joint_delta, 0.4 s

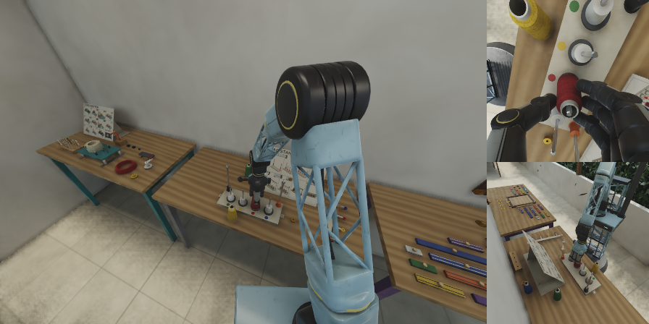R joints -21 27 -6 118 5 35 14, 604 153 98, 0 0 -100, 100 -5 0, 37, tips 0 -29 176, 30 21 177, 0 31 179, -30 20 176. Torso joints 487. Base. Camera 25 206 827, 77 3 -64, 3 -100 0

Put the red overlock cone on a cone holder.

R500501500500500498500504t500498500i500502500m500502500r500502500 B500500500
